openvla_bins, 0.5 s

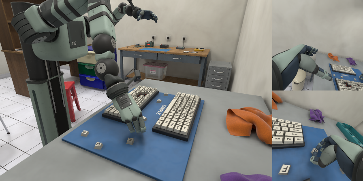R 13 114 479, 31 84 45, 34 35 -87, 5, tips 15 25 90, 15 49 92, 5 37 61, -8 34 54. L 62 -408 926, 1 73 -68, -100 7 6, 81, tips 13 10 103, 18 -89 104, 3 -89 105, -11 -90 102. Base. Camera 311, 0 -93 -37

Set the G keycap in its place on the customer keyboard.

126 77 173 127 80 109 11 128 128 128 128 128 128 128 128 128 128 128 128 128 128 128 128 128 128 255 128 128 128 128 128 128 128 128 128 128 128 128 128 128 128
